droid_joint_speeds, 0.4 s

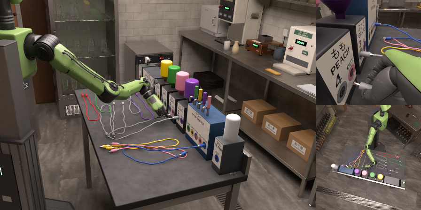R joints 11 48 65 -93 148, 364 -684 50, 25 -48 -84, -89 -45 0, 3, tips 15 34 124, 16 59 125, 7 44 64, -10 42 56. Torso joints 778. Base. Camera -1192 -880 845, 89 14 -42, 17 -98 4

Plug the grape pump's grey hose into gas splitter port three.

[-0.48, 0.22, 0.97, -0.55, 0.27, 1.00, 0.002, 0.008, -0.004, 0.002, -0.006, -0.004, 0.000, 0.000, 0.000, 0.000, 0.000, 0.000, 0.000, 0.000, 0.000, 0.000]
